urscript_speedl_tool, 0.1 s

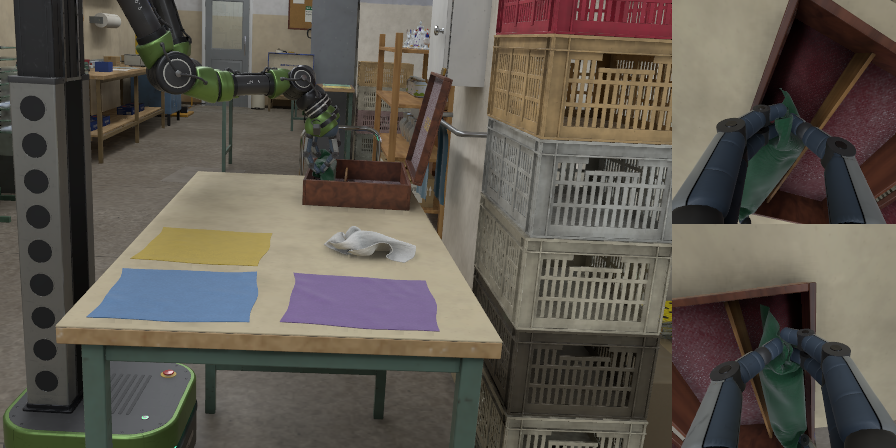R -29 342 1973, 0 100 0, -100 0 6, 0, tips 0 -8 144, 12 5 147, -12 7 147. L -21 341 2180, 0 100 0, 96 0 29, 0, tips 0 9 146, 12 -6 147, -12 -6 147. Base. Camera 1286, 1 25 97, 100 -5 0

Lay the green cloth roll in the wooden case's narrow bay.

speedl(in_tool([-0.003, -0.026, 0.054, 0.00, 0.00, 0.00]), a=5) # right
rq_move(255) # right
set_thumb([0.000, 0.000, 0.000]) # right
set_index([0.000, 0.000, 0.000]) # right
set_middle([0.000, 0.000, 0.000]) # right
speedl(in_tool([-0.006, 0.026, 0.056, 0.00, 0.00, 0.00]), a=5) # left
rq_move(255) # left
set_thumb([0.000, 0.000, 0.000]) # left
set_index([0.000, 0.000, 0.000]) # left
set_middle([0.000, 0.000, 0.000]) # left
set_base([0.000, 0.000, 0.00])
